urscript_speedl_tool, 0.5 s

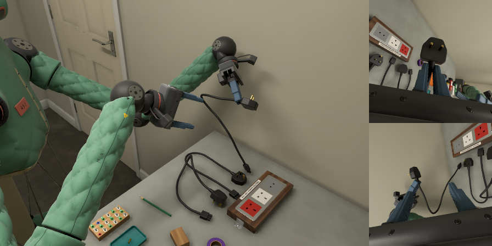R 22 490 730, 80 47 37, -34 86 -38, 71. L 173 524 859, 17 49 -86, -43 -75 -51, 11. Camera 1656, -1 58 81, 100 1 0

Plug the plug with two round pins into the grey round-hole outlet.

speedl(in_tool([-0.009, -0.100, -0.069, 0.56, -0.10, 0.22]), a=5) # right
rq_move(90) # right
speedl(in_tool([-0.031, 0.138, -0.046, -0.46, 0.13, -0.55]), a=5) # left
rq_move(255) # left
